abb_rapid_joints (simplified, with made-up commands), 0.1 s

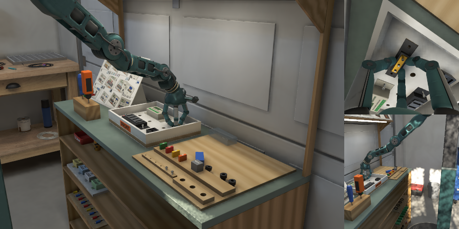R joints -10 41 28 -14 -29 -158, 629 84 878, 2 1 -100, -100 3 -2, 24, tips 0 -23 152, 16 9 151, -17 10 151. Torso joints 835. Base. Camera -149 -1057 1389, 52 79 -32, 83 -56 -1
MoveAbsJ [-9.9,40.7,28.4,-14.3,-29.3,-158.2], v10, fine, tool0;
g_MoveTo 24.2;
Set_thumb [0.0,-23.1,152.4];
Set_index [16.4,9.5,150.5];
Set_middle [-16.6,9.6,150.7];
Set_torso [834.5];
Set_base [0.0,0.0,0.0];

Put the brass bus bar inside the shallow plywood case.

MoveAbsJ [-9.9,41.5,26.7,-14.5,-28.5,-157.9], v80, fine, tool0;
g_MoveTo 25.7;
Set_thumb [0.0,-24.0,152.3];
Set_index [17.3,9.4,150.5];
Set_middle [-17.6,10.6,150.7];
